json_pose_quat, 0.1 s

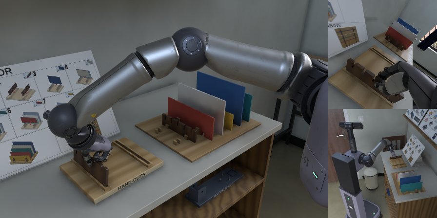R 582 -186 65, 29 -14 -95, -71 -69 -12, 3, tips 13 31 104, 20 46 106, 6 47 105, -8 32 49. Base. Camera 365 437 524, 5 -90 -44, -100 -5 0
{"arm": {"position": [0.582, -0.186, 0.065], "rotation": [0.006, 0.905, -0.394, 0.162], "gripper": 0.003, "thumb": [0.013, 0.031, 0.104], "index": [0.020, 0.046, 0.106], "middle": [0.006, 0.047, 0.105], "ring": [-0.008, 0.032, 0.049]}, "base": [0.000, 0.000, 0.000]}

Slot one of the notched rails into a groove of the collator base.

{"arm": {"position": [0.581, -0.189, 0.063], "rotation": [0.010, 0.905, -0.393, 0.164], "gripper": 0.000, "thumb": [0.015, 0.050, 0.096], "index": [0.018, 0.036, 0.101], "middle": [0.005, 0.038, 0.101]}}
